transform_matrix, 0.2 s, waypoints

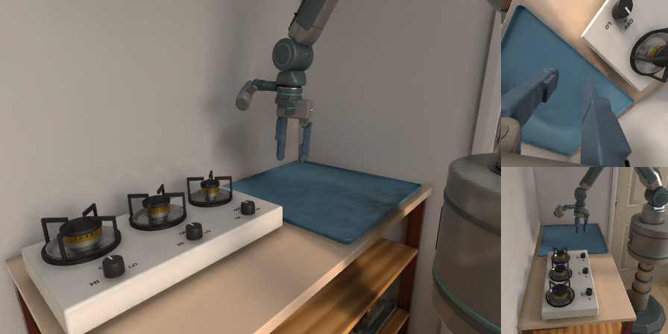R 531 150 173, 6 7 -100, 81 58 9, 43. Base. Camera -118 664 387, 81 -51 -28, -54 -84 -3
matrix: -0.587 0.807 0.059 0.531 0.809 0.584 0.065 0.150 0.018 0.086 -0.996 0.173; gripper: 0.043
base: 0.000 0.000 0.000

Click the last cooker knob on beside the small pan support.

done
